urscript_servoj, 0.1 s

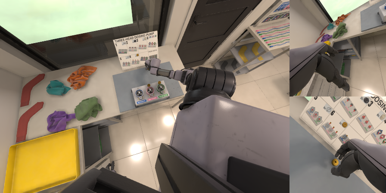R joints -12 37 68 7 -33 56, 343 -633 858, 0 0 -100, 69 -72 0, 37, tips 15 21 124, 23 73 125, 5 73 125, -11 40 66, -27 38 59. L joints -39 2 143 13 -69 -19, 250 240 1022, 0 0 -100, -94 34 0, 96, tips 15 12 123, 26 -105 124, 5 -106 125, -16 -106 122, -40 -102 103. Torso joints 648. Base. Camera 177 -49 1732, 10 -30 -95, -94 -33 0
servoj([-0.2070, 0.6380, 1.1796, 0.1301, -0.5715, 0.9716]) # right
rq_move(158) # right
set_thumb([0.015, 0.021, 0.124]) # right
set_index([0.023, 0.073, 0.125]) # right
set_middle([0.005, 0.073, 0.125]) # right
set_ring([-0.011, 0.040, 0.066]) # right
set_little([-0.027, 0.038, 0.059]) # right
servoj([-0.6880, 0.0423, 2.5013, 0.2311, -1.2000, -0.3284]) # left
rq_move(0) # left
set_thumb([0.015, 0.012, 0.123]) # left
set_index([0.026, -0.105, 0.124]) # left
set_middle([0.005, -0.106, 0.125]) # left
set_ring([-0.016, -0.106, 0.122]) # left
set_little([-0.040, -0.102, 0.103]) # left
set_torso([0.648])
set_base([0.000, 0.000, 0.0000])

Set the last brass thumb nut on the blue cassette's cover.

servoj([-0.1333, 0.6241, 1.0592, 0.1816, -0.5082, 0.8633]) # right
set_thumb([0.015, 0.022, 0.125]) # right
set_middle([0.005, 0.072, 0.125]) # right
servoj([-0.6873, 0.0416, 2.5010, 0.2309, -1.2009, -0.3288]) # left
set_base([0.000, 0.000, 0.0001])
